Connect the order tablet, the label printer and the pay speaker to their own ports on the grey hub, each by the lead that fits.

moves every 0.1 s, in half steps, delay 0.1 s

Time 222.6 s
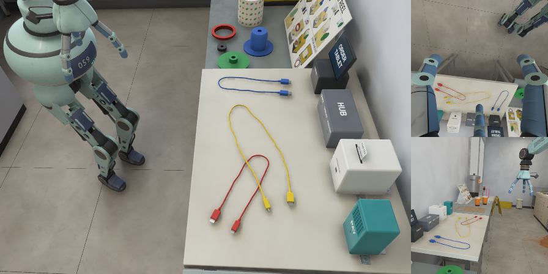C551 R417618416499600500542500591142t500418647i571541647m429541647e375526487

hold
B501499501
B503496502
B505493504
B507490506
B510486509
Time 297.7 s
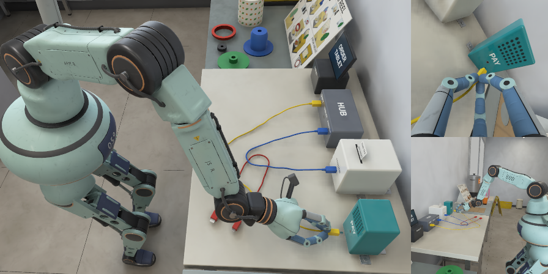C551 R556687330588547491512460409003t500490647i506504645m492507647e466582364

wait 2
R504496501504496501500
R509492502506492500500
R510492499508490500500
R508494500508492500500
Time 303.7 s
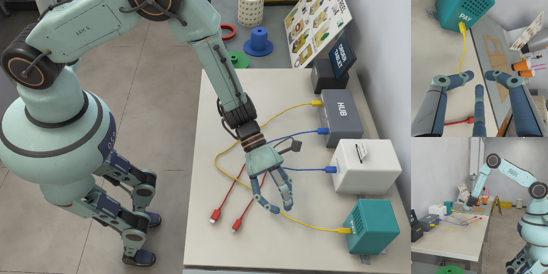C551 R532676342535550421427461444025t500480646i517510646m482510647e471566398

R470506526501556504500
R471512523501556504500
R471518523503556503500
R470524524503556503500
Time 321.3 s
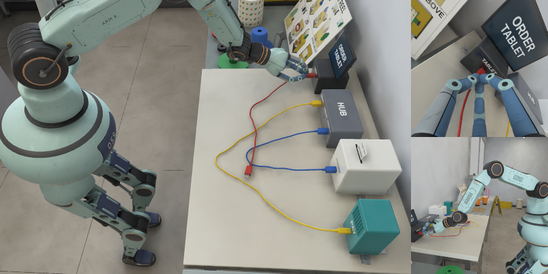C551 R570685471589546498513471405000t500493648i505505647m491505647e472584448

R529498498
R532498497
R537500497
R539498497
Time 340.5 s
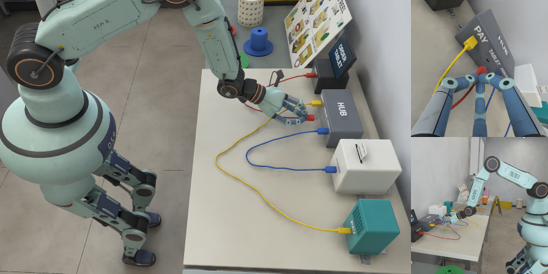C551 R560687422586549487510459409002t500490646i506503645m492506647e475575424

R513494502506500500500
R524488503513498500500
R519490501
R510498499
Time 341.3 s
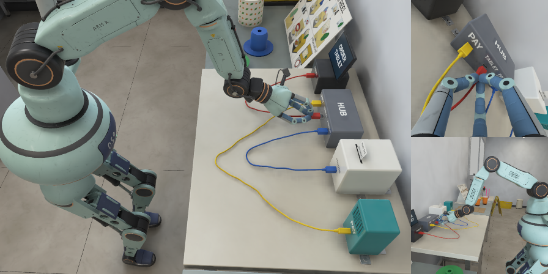C551 R565686423586549491510464407002t500490646i506503645m492506647e475575422

R505502496
hold
R504498501
R507498502
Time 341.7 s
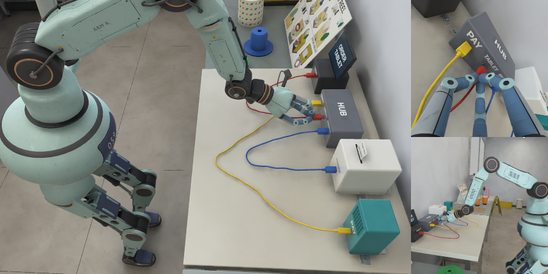C551 R565686422586549491510464407002t500490646i506503645m492506647e476575422

R507498502m505495497
Ri497498498m506495496
Rt500505498i496498498m507494496
Rm508494496
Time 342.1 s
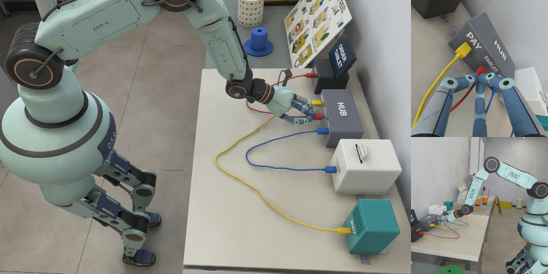C551 R566686422586550490511464407002t500490646i506503645m492506647e476575422

Rm507494496
R506498500
R511496501t500504498i497499499m506495497
R516496499i498499499
R525496499
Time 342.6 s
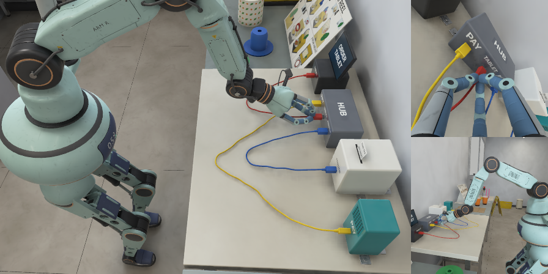C551 R566686422586550490511464407002t500490647i506503645m492506647e476575422

R529498500m506496497
R531498499
R534496500
R537496499
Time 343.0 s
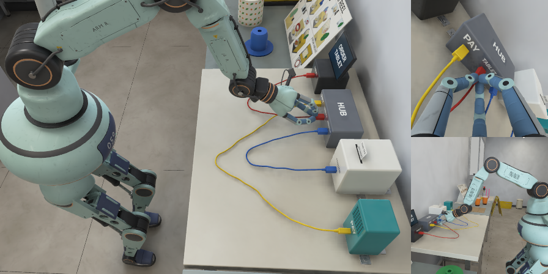C551 R568685422586551490511464407003t500490646i505503645m490506647e476576422

Rt500504499
R534496500
R519496501
R504498501
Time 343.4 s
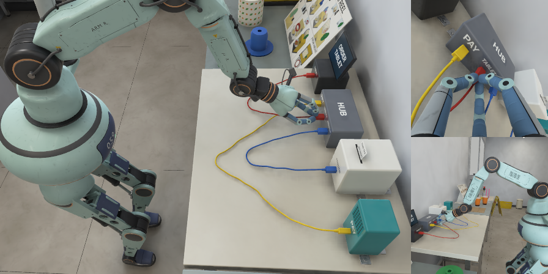C551 R568685422585552490511464407003t500490646i505503645m490506647e476576421

R498500501
R494500502501500496500
R494500502
hold
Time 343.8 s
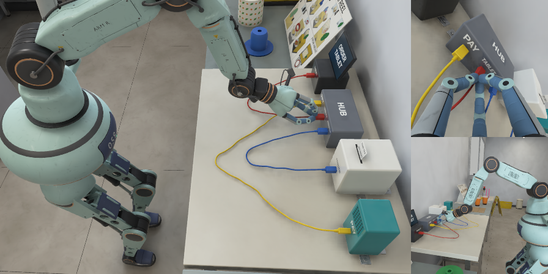C551 R568685422586549491511464407000t500491647i505503645m492505647e476575422

hold
Rt500504500i498499501m504497500
Rt500495500i507504501m494502500
R502502501t500481500i517510501m483508500
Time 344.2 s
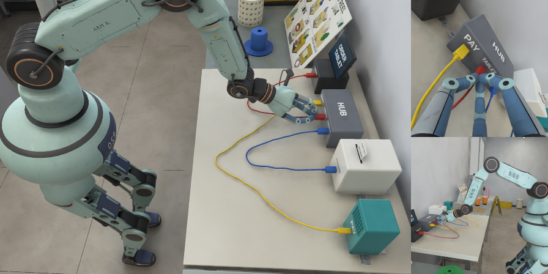C551 R567685422587549491510464407000t500492647i506504646m493505647e476575422

Rt500477500i522513500m477512499
R502500499t500481500m479511499
Ri510506500m489506500
R496492499m497502500
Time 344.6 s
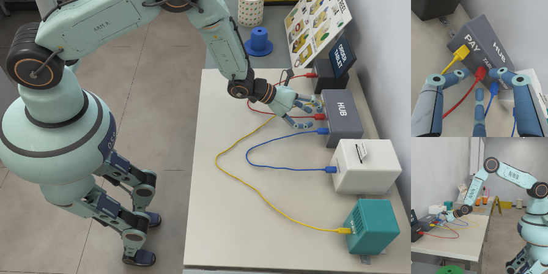C551 R567685422587549491510464407047t500469647i526515647m472516646e476576422

R487486500
R473472502
R458458500
R445444498
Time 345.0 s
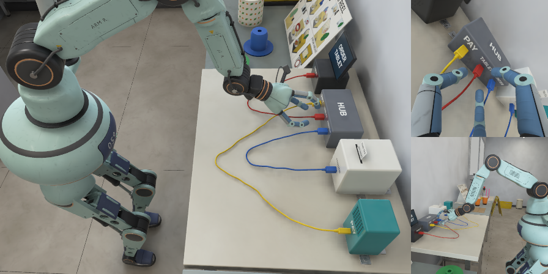C551 R563681422587549491510464407051t500467647i529517647m471517646e474572422

R434436495
R428432490
R430434488
R434436489
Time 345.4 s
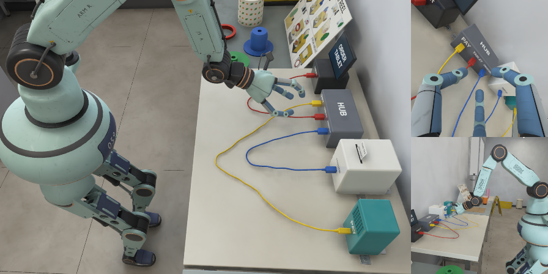C551 R549667421587549491511464407051t500467647i529517647m471517646e465556421

R443446490
R458460494
R476476497
R491490497
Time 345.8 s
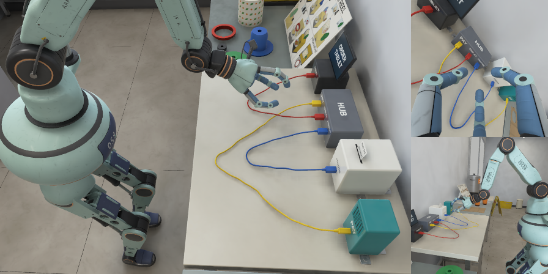C551 R537656419587549491511464407051t500467647i529517647m471517646e454544419

R498496499
R500500500
hold
hold
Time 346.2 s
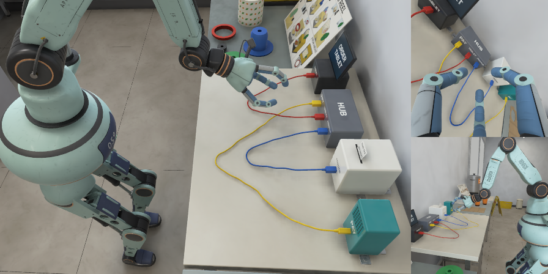C551 R537655419587549491510464407051t500467647i529517647m471517646e453542419

hold
hold
hold
hold
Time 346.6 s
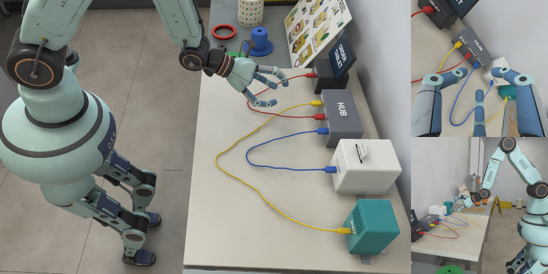C551 R537655419587549491510464407051t500467647i529517647m471517646e453542419

done
